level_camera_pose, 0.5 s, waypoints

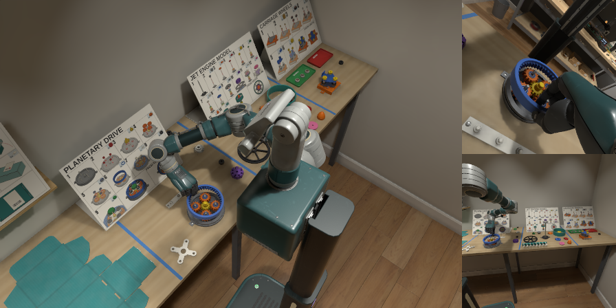R -156 1286 814, 8 100 -5, 79 -10 -60, 0, tips 13 40 123, 16 59 125, 7 45 63, -10 43 56, -22 42 51. Base. Camera 1351, 0 79 61, 100 0 0
R461822453508600495579490440000t500500500i500500500m500500500r500500500l500500500 B500500500

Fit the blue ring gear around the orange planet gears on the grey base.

R461822453509599494579489440000t506530485i506468482
